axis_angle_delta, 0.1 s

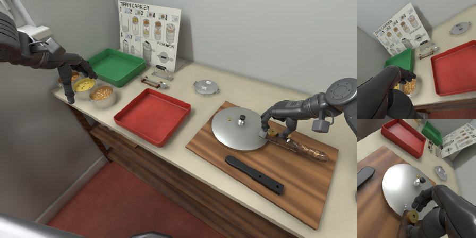R 541 -405 876, -1 -1 -100, 51 86 -1, 34, tips 15 22 125, 23 71 125, 7 72 126, -10 40 60, -22 40 56. L 466 192 1052, 0 0 -100, -100 0 0, 96, tips 15 12 123, 21 -106 124, 4 -106 125, -13 -107 122, -28 -104 102. Base. Camera 118 -206 1368, 64 20 -75, 22 -97 -7

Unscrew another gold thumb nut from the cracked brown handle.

right position: 0.0 0.1 0.0; rotation: 0.01 -0.01 -1.00 24.4; gripper: 3.5; thumb: 0.1 0.0 0.0; index: 0.0 0.0 0.0; middle: 0.0 0.0 0.0; ring: 0.0 0.0 0.3; little: 0.1 0.0 0.1
left position: 0.0 0.0 0.0; rotation: 0.86 0.51 -0.08 0.1
base: 0.0 0.0 0.0
